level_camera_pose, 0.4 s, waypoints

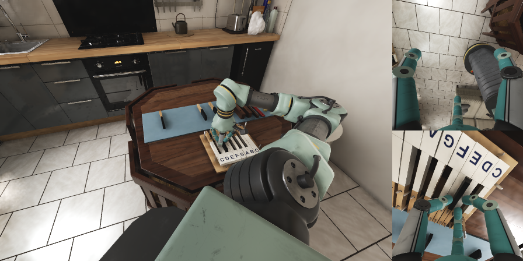R 111 492 461, 2 100 3, -96 3 -28, 21, tips 0 -20 147, 15 10 146, -15 10 146. L -491 215 82, 0 100 0, 56 0 83, 142, tips 0 82 147, 71 -41 147, -71 -41 147. Base. Head -56 43. Camera 1296, 0 68 73, 100 0 0
R528623365502600503404503472021t500500500i500500500m500500500 L377554270500600500556500583142t500500500i500500500m500500500 B500500500 E500500

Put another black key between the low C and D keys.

R528622365502600503404503472022i501500500m498501500
